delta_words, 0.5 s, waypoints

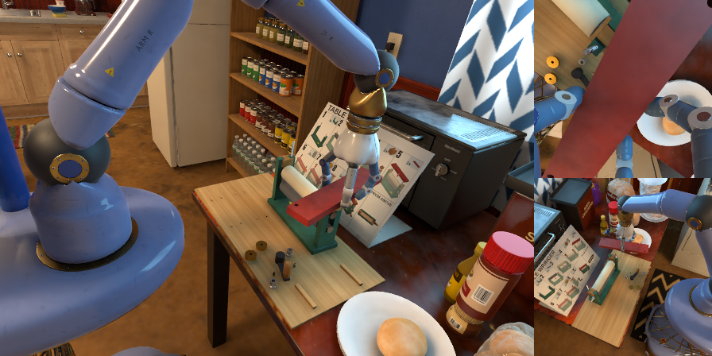R 200 369 575, 1 100 0, 68 0 -73, 57, tips 0 -49 146, 25 17 145, -26 17 145. Base. Camera 606, 5 51 86, 100 -9 0

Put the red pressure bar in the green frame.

R left 16 up 52 away 85 ccw 36 tipleft 1 close 15t500520497i499487498m499489498 B500500500
